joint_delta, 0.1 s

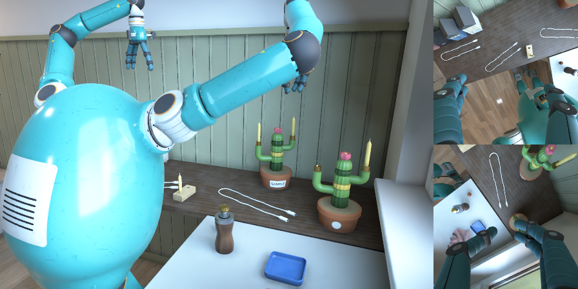R joints 151 93 -105 86 115 -111 47, 438 -413 1198, 3 0 -100, 92 -40 3, 28, tips 0 -23 145, 12 22 147, -12 22 147. L joints 151 71 -87 91 -49 111 -48, 400 186 1256, 0 0 -100, -28 -96 0, 126, tips 0 75 145, 12 -74 147, -12 -74 147. Torso joints 436. Base. Camera -544 -682 1319, 83 46 -30, 48 -87 -1

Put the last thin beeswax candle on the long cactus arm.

R461506524612530562414501t500500500i500501500m500500500 B500500500
